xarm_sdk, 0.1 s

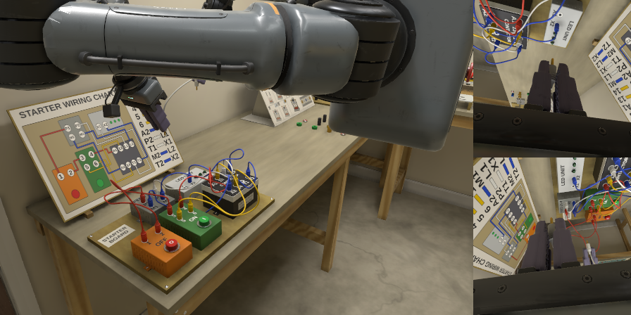R 560 -111 1132, 0 50 -87, -100 -1 0, 10. L 480 135 1081, 0 -50 -87, 100 0 0, 10. Base. Camera -83 663 1353, 50 -75 -43, -84 -55 0
right.set_servo_cartesian([560.4, -110.8, 1132.4, -180.0, 30.0, -89.4])
right.set_gripper_position(95)
left.set_servo_cartesian([479.6, 135.1, 1081.1, 179.9, 30.0, 90.1])
left.set_gripper_position(95)
base.move(0.0, 0.0, 0.0)

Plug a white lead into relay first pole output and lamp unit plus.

right.set_servo_cartesian([560.0, -109.9, 1132.0, -180.0, 30.0, -89.4])
right.set_gripper_position(4)
left.set_servo_cartesian([479.1, 135.9, 1081.0, 179.9, 30.0, 90.1])
left.set_gripper_position(1)
base.move(-43.8, 35.1, -4.3)
